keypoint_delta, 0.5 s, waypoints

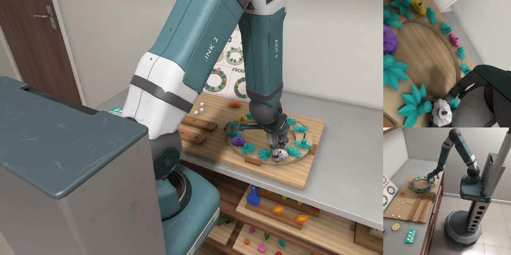R 254 544 664, 20 97 -12, 51 0 86, 28, tips 15 16 124, 15 74 125, 6 44 65. Base. Camera 595, -2 56 83, 100 3 0

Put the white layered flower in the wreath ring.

R501500499496501495503501509t500495500i500506500m500500500 B500500500
